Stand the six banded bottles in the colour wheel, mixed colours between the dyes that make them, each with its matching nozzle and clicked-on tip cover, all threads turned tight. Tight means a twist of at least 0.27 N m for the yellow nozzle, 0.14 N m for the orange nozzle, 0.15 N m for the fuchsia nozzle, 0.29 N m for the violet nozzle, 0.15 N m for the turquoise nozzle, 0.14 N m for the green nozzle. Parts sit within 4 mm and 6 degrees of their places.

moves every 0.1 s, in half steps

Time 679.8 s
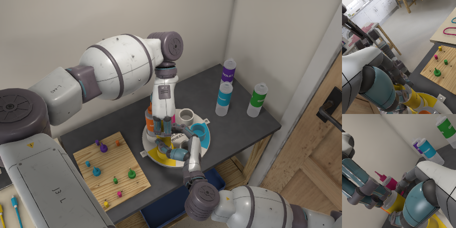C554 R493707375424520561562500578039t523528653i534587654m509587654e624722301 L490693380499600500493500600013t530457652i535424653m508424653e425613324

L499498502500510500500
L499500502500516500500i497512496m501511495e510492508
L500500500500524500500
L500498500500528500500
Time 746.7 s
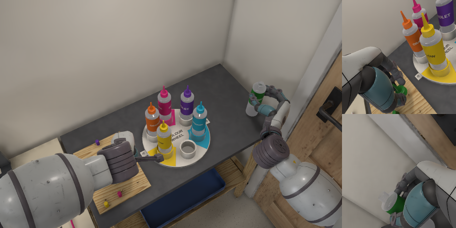C554 R577703415462520590592500539040t521527653i534587655m509587654e646725278 L464708359501600501530500405016t521461653i534424654m508425653e385620260

R434460437500498500500m500492498e467514486 L550392516497450501500t502486496m500505498
R424462426500498500500t502518496i499491498m500492498e456518480 L557396520497448501500t502487497i499508498m500504498
R418464421t502520496i499490498m500491498e448520478 L563402523498444504500t502488497
R416464420500496500500m499491497e444520478 L564410528498440504500i499507498
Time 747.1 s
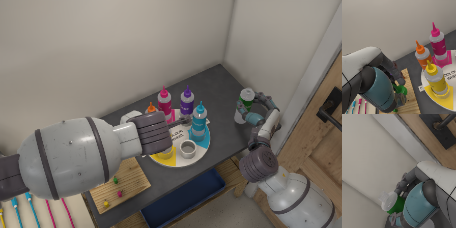C554 R561695400462521590592500539039t521527653i534587655m509587655e637729274 L476687362501600501563500422017t521461653i534424654m508425653e392613280

R415468422e442520477 L565422531498440504500t502489497
R415474422500496500500e441518474 L562440532497440501500t502490497m500503498e580468628
R411480421502494501500e442516473 L559458530497442501500t501491498i499506498e587454616
R406490426500492500500e442514473 L558476532496446503500e590438606
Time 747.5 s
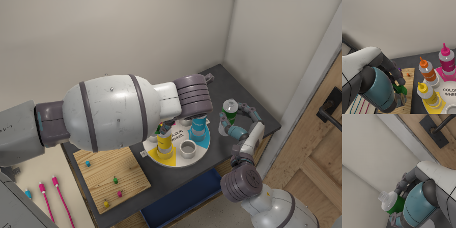C554 R544690384459520589591500542039t521527653i534587655m509587655e625732269 L488676368502600501589499454017t521462653i534424654m508425653e406606304

R400498433500492500500e437512477 L550488530498458504500t502489497i499507498m500504499e584440585
R395500447500492500500e430508487 L537496525499472502500t502487497e560456556
R393504462502492501500e429506495 L520500513499486502500t502485496i498509497m500506498e534476530
R393508478500490500500e434502505 L506500506500494500500t502486496e516490513
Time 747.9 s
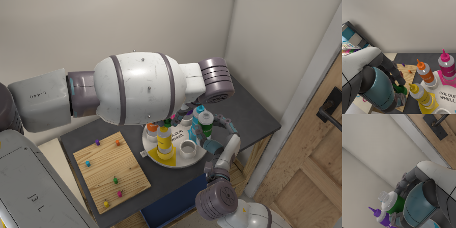C554 R523691374455520587589500546039t521527653i534587655m509587655e611734266 L495675372500600500596500471017t521461653i534424654m508425653e419597317

R412512490500492500500e448500508
R441510500500494500500e467498509 Lt502488497i499509498
R471508502 Li499508498m500505499
R490504501 Lt502489497
